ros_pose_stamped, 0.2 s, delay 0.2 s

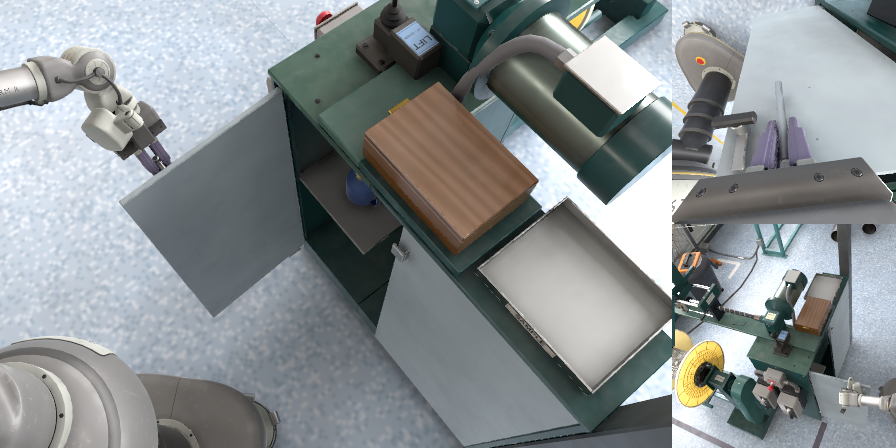R 501 -53 344, -32 -40 -86, 78 -63 0, 16. Camera 31 -438 1316, 38 5 -92, 12 -99 0
pose: {position: {x: 0.5013, y: -0.0533, z: 0.3443}, orientation: {x: 0.870, y: 0.418, z: -0.237, w: 0.114}}
gripper: {position: 0.0161}

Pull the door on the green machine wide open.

pose: {position: {x: 0.5555, y: -0.0166, z: 0.3430}, orientation: {x: 0.914, y: 0.314, z: -0.243, w: 0.082}}
gripper: {position: 0.0380}
